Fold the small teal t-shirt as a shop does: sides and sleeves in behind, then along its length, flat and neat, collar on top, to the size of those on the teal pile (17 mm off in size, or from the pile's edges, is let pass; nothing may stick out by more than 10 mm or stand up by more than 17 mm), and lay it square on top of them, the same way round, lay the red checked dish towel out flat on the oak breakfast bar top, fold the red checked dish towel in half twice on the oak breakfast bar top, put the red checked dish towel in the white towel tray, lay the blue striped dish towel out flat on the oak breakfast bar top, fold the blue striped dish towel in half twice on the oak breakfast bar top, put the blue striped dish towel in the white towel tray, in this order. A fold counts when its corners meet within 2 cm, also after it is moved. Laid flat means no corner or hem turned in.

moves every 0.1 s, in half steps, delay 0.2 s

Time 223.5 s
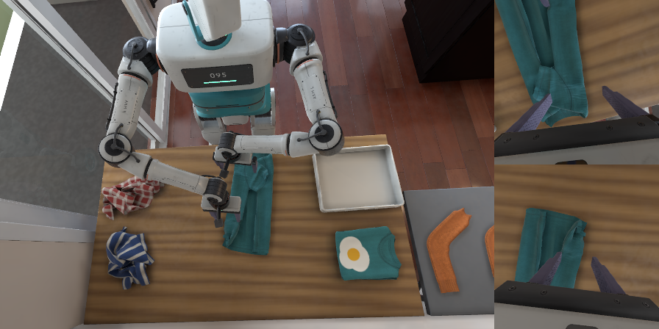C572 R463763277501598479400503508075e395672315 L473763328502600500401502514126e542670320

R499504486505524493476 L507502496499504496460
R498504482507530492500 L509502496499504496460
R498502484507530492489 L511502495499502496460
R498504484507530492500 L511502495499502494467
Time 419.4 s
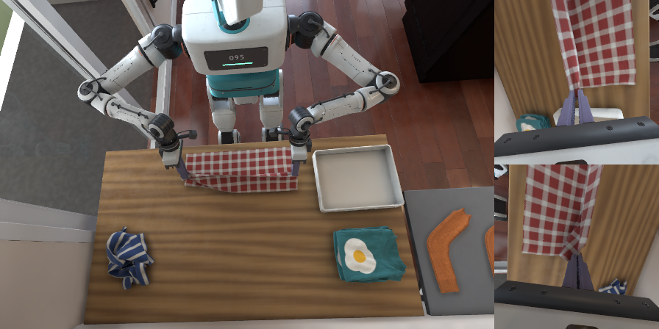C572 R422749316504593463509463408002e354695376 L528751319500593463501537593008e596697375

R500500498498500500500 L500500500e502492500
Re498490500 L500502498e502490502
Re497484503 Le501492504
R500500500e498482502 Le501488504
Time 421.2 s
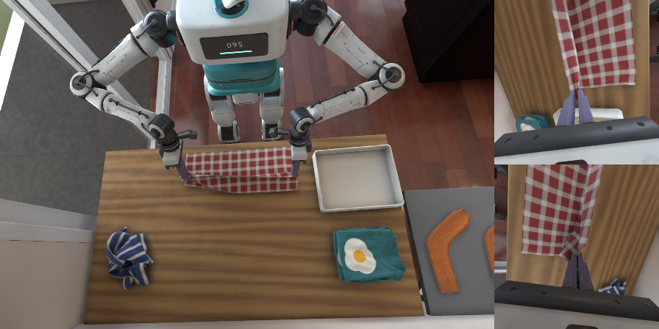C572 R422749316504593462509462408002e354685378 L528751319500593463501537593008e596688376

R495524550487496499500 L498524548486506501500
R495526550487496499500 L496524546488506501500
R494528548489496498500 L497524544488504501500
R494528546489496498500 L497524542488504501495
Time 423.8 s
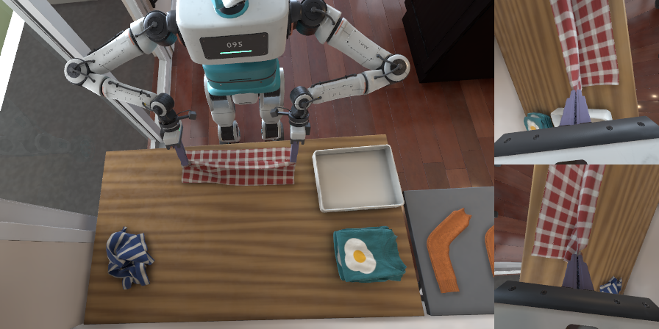C572 R421750328507587451512451414002e347684389 L528751330497587450506550587002e602689385

R506470425508506500500 L504470434508496500500
R504472425506504501500 L506472433508494500500
R503484432504504501500 L504482436506496499500
R505496438504504501500 L503494440504496499500
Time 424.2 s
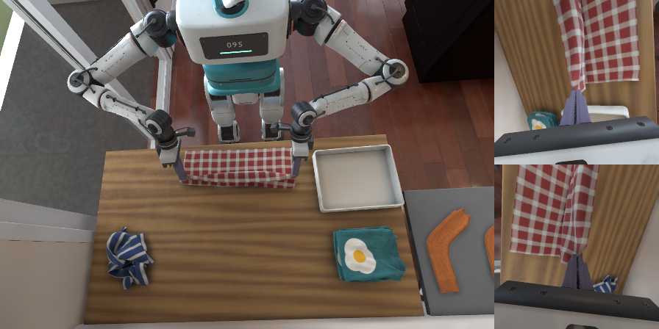C572 R422742309504591459509458409002e355683374 L528743313498591458502542591002e596685375

R503502440504504499500 L503500442502496500500
R503504440504504499500 L503502442502496502500
R503502440 L503502442504496501500
R503502440502504502500 L503500442
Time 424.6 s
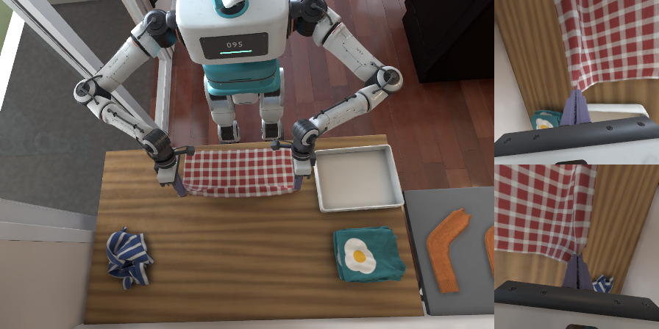C572 R422741295503593462506462408002e363684366 L529742300500592461499539592002e590685368

R503502440502504502500 L503500442504498499500
R504502444502504502500 L504500446504496499500
R502500465502502500500 L503500467
L500500490
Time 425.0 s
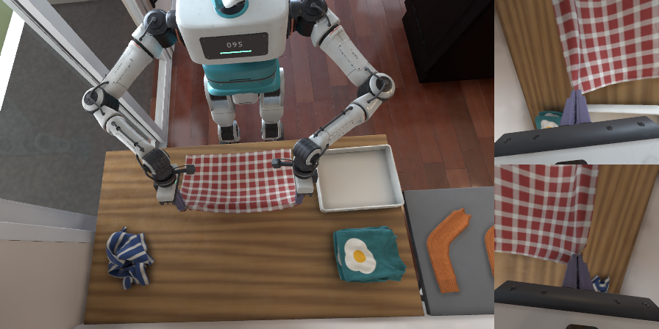C572 R423742282501594465504465406002e371684358 L530742287501594465498535594002e582684362

hold
hold
hold
hold
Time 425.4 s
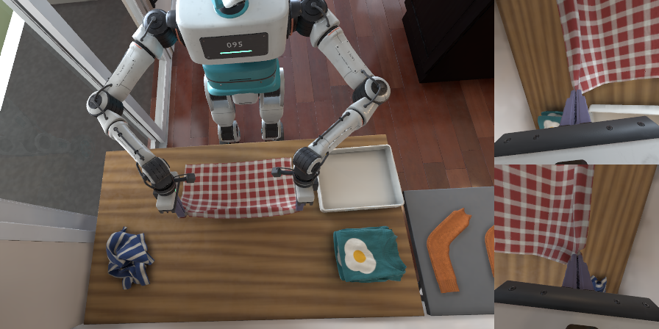C572 R423742279501594466504466406002e372684358 L530742284501594465497535594002e581684361

R500502500
hold
hold
hold
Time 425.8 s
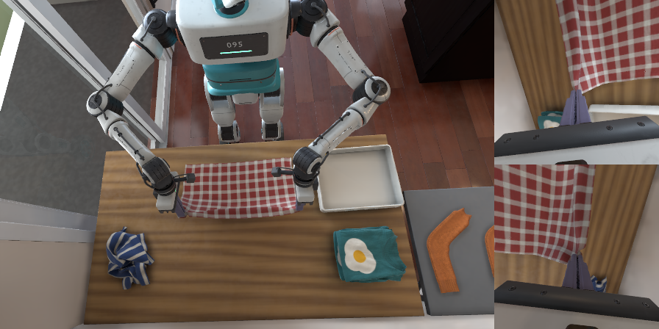C572 R423742279501594466504466406002e372684358 L530742284501594465497535594002e581684361

R498492527498496500500e480492513 L499490525498504500500
R495484552496492501500e459490530 L496482548496508501500
R493480561496492499500e456490534 L495478559496508501500
R495486561498492498500 L494482557498508500500e532490526
R495496561496494499500 L496496556496506499500e530492526
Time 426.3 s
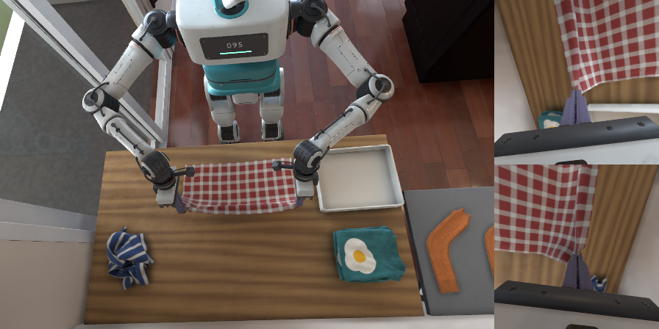C572 R423740286502593463507463407002e365682363 L529740291499593463500537593002e587684366

R493504561494498499500 L495506561494502499500
R493508561494500499500 L494510563492500500500
R493512561494500499500 L493512561492500500500
R493520559491500498500 L495520559494500501500
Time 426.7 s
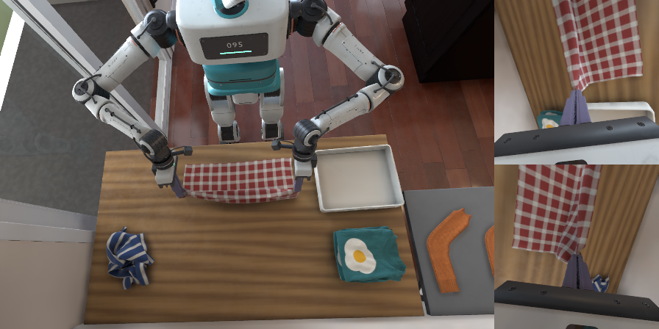C572 R422739298504591459510459409002e359682370 L528739302498591459503541591002e593683371

R492528557491500498500 L494528557492500502500
R494530555492500500500 L492530555492500500500
R493532553492500500500 L493532553492500500500
R493534543494500499500 L495534542494500499500
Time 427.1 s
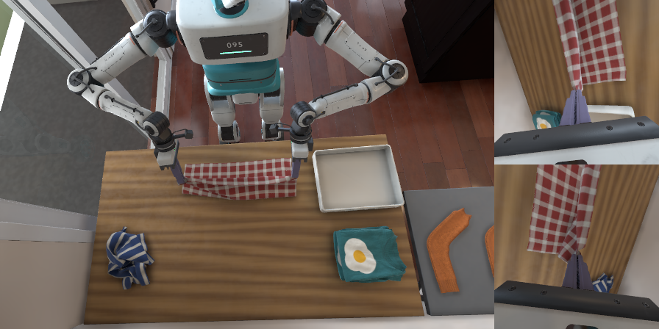C572 R420743311505588454509453412002e352683380 L527743316498588453503547588002e598686377

R495536532496500499500 L495536534494500499500
R496536528496500499500 L496536528494500499500
R498536527494500499500 L496536528494500501500
R496536530494500499500 L496536528494500501500
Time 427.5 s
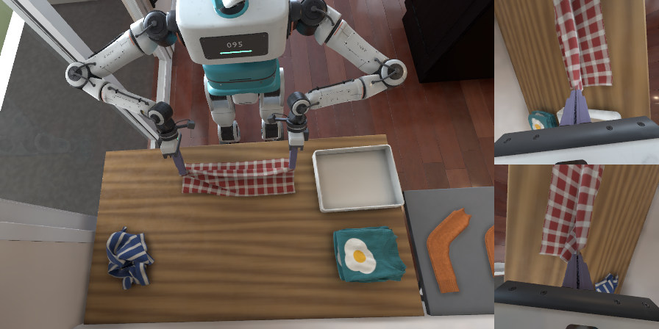C572 R419751321506586449509449415002e348685388 L526750326498585448503552585002e599691382

R496536528494500499500 L497536525494500499500
R497536521494500499500 L498536521496500499500
R498536517 L496536517496500501500
R497536515496500499500 L497536513496500501500
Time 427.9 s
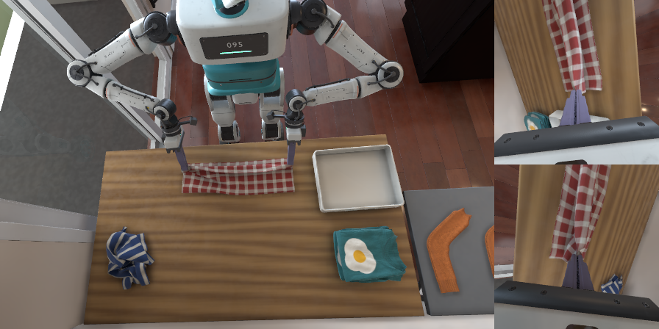C572 R419759327506583445509444417002e346687393 L525759331498583444503556583002e600696385

R496532511 L499534513496500499500
R497520507498500500500 L497518507
L498506502498500500500
hold
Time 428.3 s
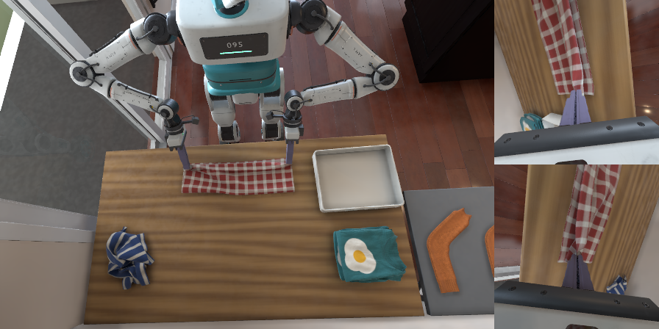C572 R418766331507581442509442419002e346689395 L525766335498581441503559581002e599701388

hold
hold
hold
hold
hold
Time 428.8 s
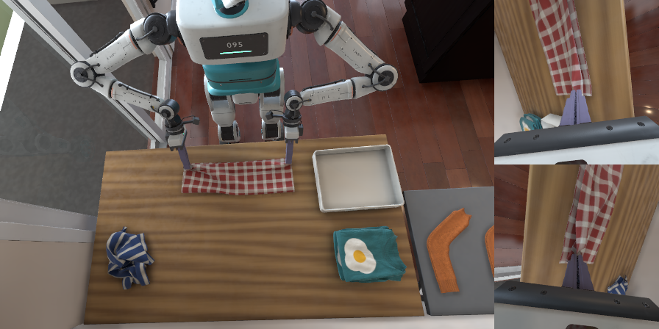C572 R418767331506581442509442419002e346690395 L524767335498580441503559580002e599701388

hold
R501474485 L501474485502500500500e503478485
R504446470502500500500 L504446470504500501500
R505438466504500501500 L505436466504500501500
R504440464504500501500 L504440464504500499500
R505450456 L505450456
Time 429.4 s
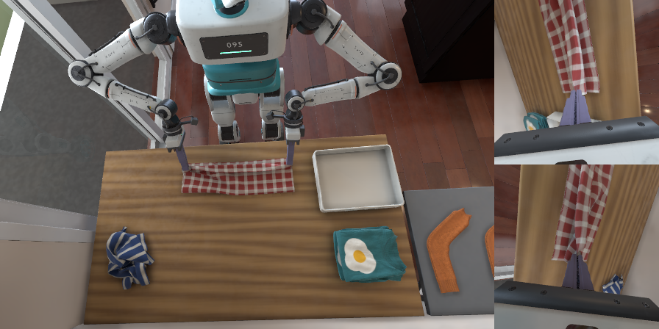C572 R418758326506582443509443418002e347687393 L525758330497582443502557582002e600695385

R506462445e510488469 L506462445
R507466439 L505466439
R505466439 L505466439
R505466439 L505466441
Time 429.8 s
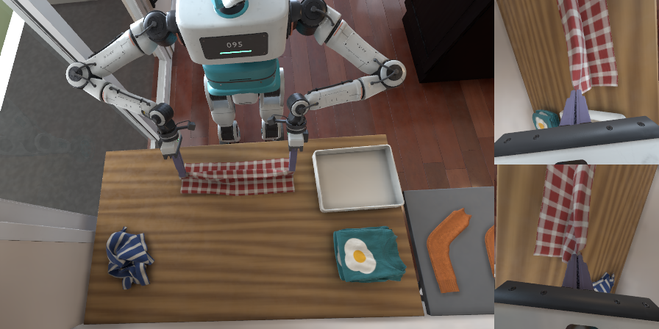C572 R419749316506583444509444418002e348685388 L526749320498583444503556583002e599691381

R505470439 L505468441
R506482437 L506480437
R506494435 L508494433
R506498433 L505498431
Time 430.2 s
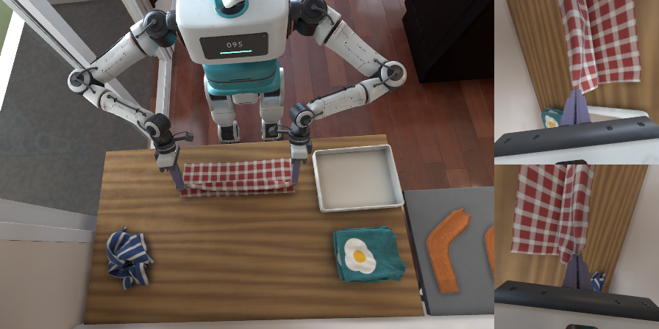C572 R421742301506583445509444417002e353684378 L527742305498583444503556583002e596687376

R506498433 L506500433
R506500433 L506500433
R503500440 L505498441e481492478
R501494477490500500500 L501494477490500500500
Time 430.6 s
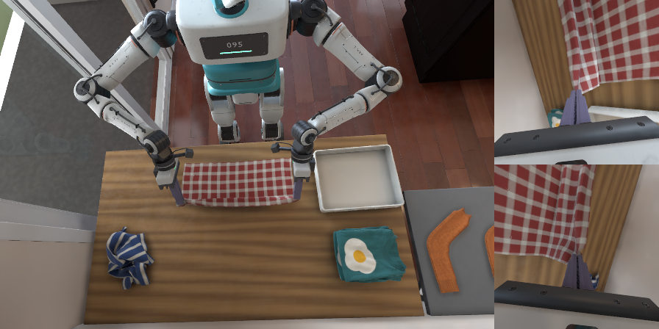C572 R422742286506583445509444417002e359686370 L528742290498583444503556583002e591687371

R498490517483500498500 L498490519484500500500
R496488538481500498500 L499488539480500500500
R496488538481500498500 L498488537482500500500
R498490535483500498500 L498492535484500500500
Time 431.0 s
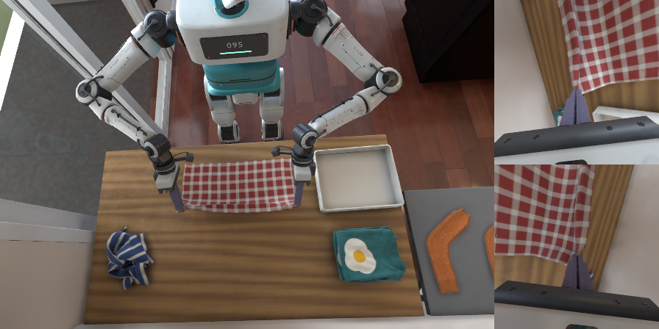C572 R422740286507577437508436423002e357687374 L528740291498576436503564576002e594687373

R498492535483500498500 L496492536484500502500
R496500536483500498500 L496500536482500502500
R495512534481500498500 L497512531482500500500
R497516531481500498500 L496516530482500500500
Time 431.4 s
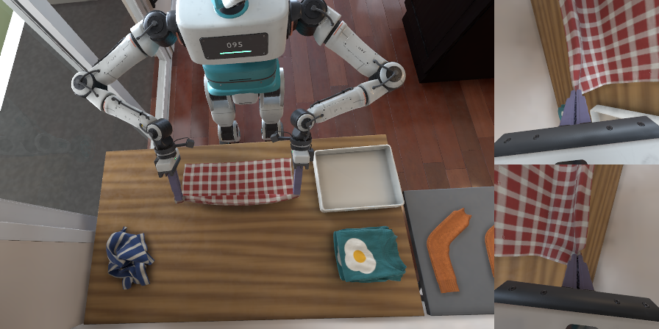C572 R421739293508569428508428432002e353687380 L528738298497569427502573569002e597689378

R497516531483500498500 L497516531482500500500
R495516532483500498500 L497516533482498500500
R497518533481500498500 L497518533482498500500
R495524532481500498500e495510524 L497524531482500500500
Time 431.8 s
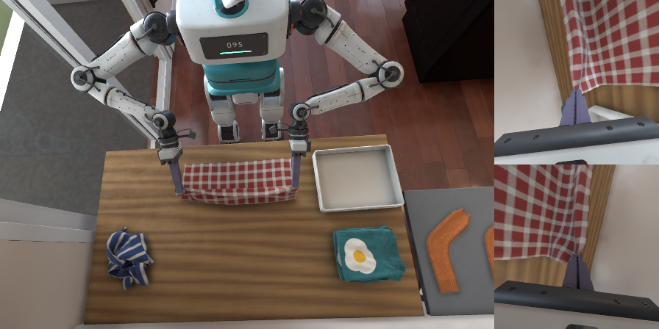C572 R420743302509557418506418443002e348690390 L527742306497556417502583556002e600696385

R497530531481500498500 L495530532482500500500
R497532531481500498500 L497532531482500500500
R495532532483500498500 L497532531482500500500
R496526528485500499500 L496528528486500501500
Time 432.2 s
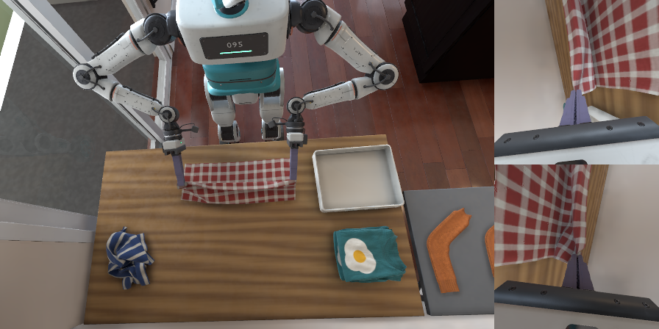C572 R419749309510545411505411456002e347694395 L526749313497544410501590544002e599703391

R498522521490500500500 L497522521490500500500
R500520516492500500500 L498520517492500500500e495512505
R499520515492500500500 L497520515492500500500
R498512509494500499500 L500512508494500499500
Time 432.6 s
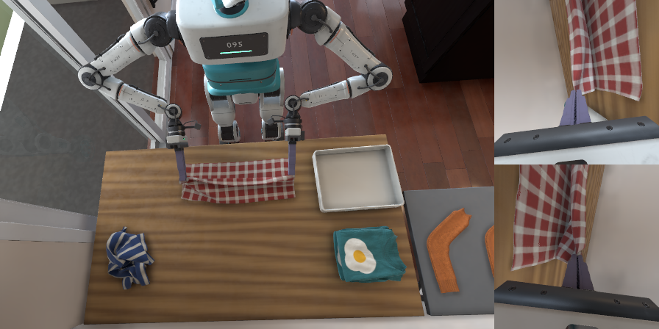C572 R419754314510538408504407463002e348697398 L525754318497537407501593537002e599707394

R498502502
hold
hold
R500500500
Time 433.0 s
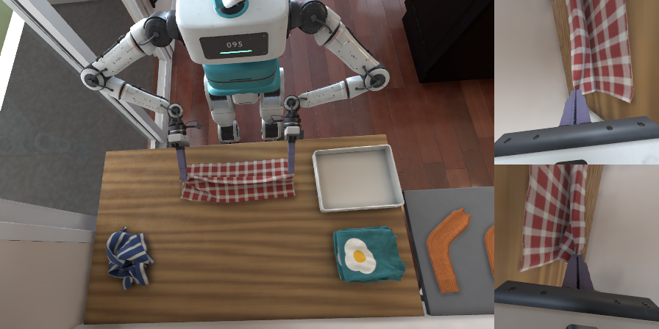C572 R419756315510534407504406466002e348699399 L525756320497534406501594534002e598709395

L500500500
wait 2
R499504504498500500500 L502504508498500500500
R496510511496500499500 L502510520496500501500
R496514517496500499500 L502514528496500501500
R496514517496500499500 L503514530496500499500
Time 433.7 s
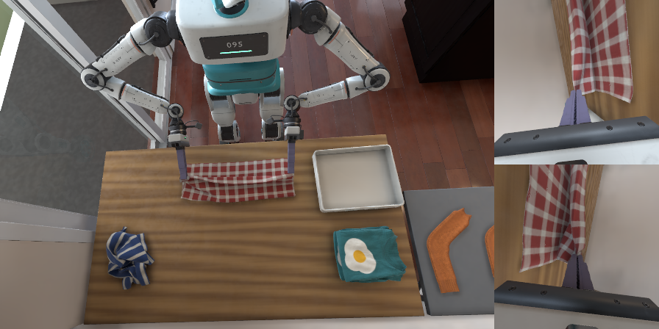C572 R419756316510534406504406466002e348699399 L525756320497533406501594533002e598709395

R496514517496500501500 L502514528496500499500
R496514517494500501500 L502514528496500501500
R497510513496500499500 L503510522496500501500
hold
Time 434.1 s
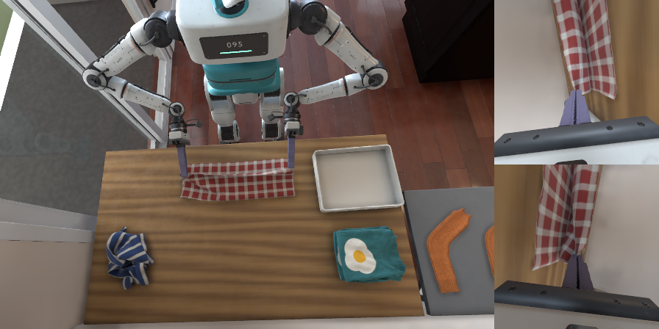C572 R418760320510531405504405470002e349701401 L526760327497530405501595530002e598712399

L500502502
hold
R500500500
hold
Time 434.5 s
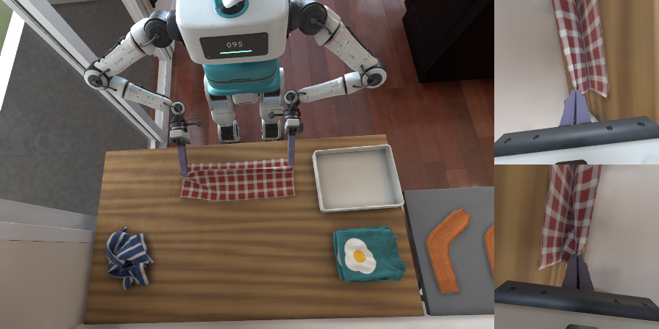C572 R418761321511529405503404471002e349701402 L526761329496529404501596529002e598713400

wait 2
R502480481504500501500 L500486484502500500500
R503460460509500502500 L501474469506500499500
R504452452511500502500 L502472465508500500500
R504452454511500502500 L502472465508500500500
R504450454511500502500 L500470465506500501500
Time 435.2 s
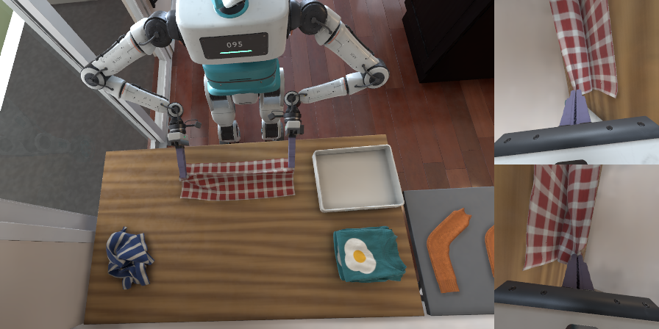C572 R418755316510534406504406467002e348699400 L526757325497532405501595532002e598711399

R504454452510500500500 L500470465506500501500e503476475
R504468444513500501500 L500472465510500500500
R506482433515500503500 L502472463514500499500
R507490429517500502500 L502472463516500498500
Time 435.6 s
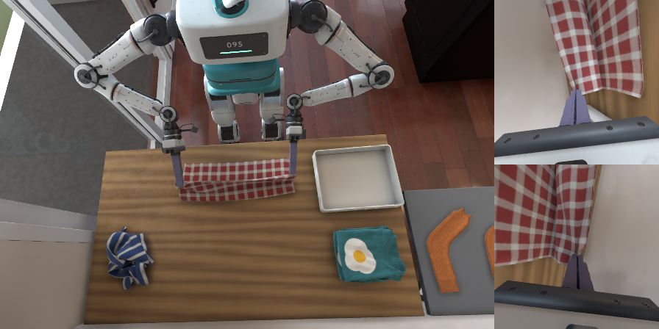C572 R419744303510543410505410457002e348693394 L526750316496539408501592539002e600704393

R507490429519500502500e521488446 L502472463516500498500
R507490431519500502500e524484443 L500472463515500501500
R507488439516500500500 L501476467513500501500
R502486479504500499500 L499488486
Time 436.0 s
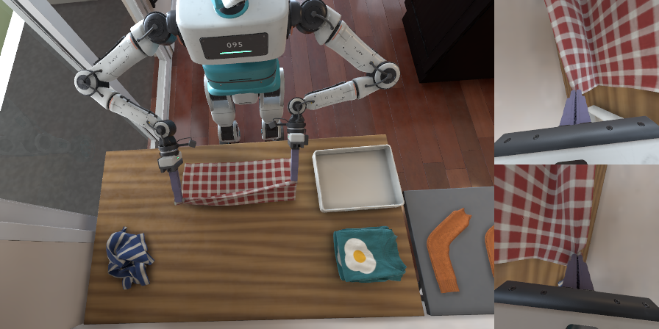C572 R420742287509555417507416446002e352691383 L527743308497549413502587549002e600698387

R495484524492500500500 L499502506500500500500
R492482545487502499500 L499508515496500499500
R492486547485502497500 L500512516494500499500
R492506557481500498500 L499524525490500500500
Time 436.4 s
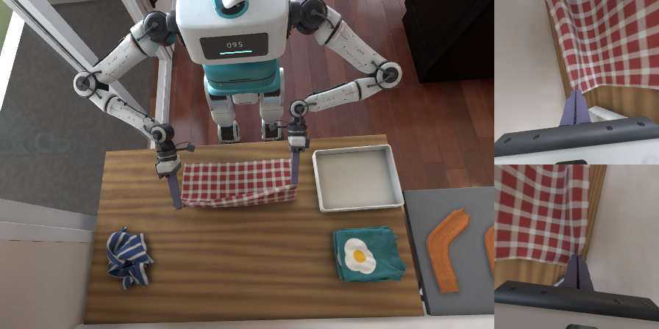C572 R420738288509553416506415448002e351690384 L526743307497550414502586550002e600698387

R493526569477500497500 L500536535486498501500
R495542571477500497500 L499540543482498500500
R496554564479500498500 L500542545482500500500
R496556556483500498500 L501544549484500500500
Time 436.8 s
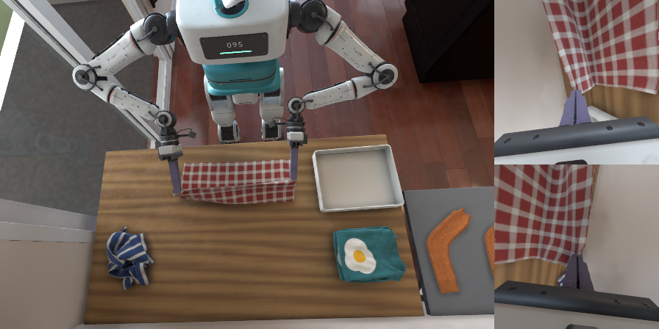C572 R419742301510541409504409460002e348692393 L526748313497543410501590543002e600702390

R497550550485500499500 L500542553485500499500
R498544546487500499500 L497534552488500501500e493526522
R499538539491500498500 L498526546490500500500e493520516
R497522523 L500516527
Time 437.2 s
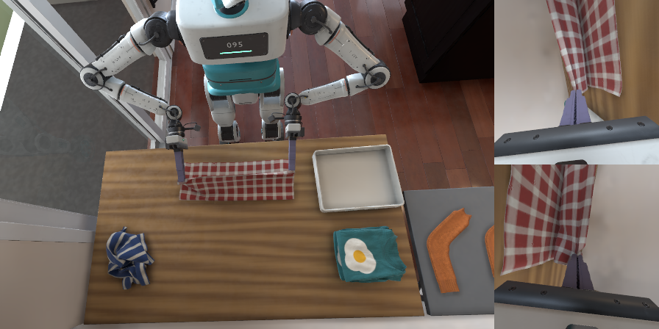C572 R418755314510528405503404472002e348700400 L526759326497531405501595531002e598711399

R499506506498500500500
hold
hold
R500500500
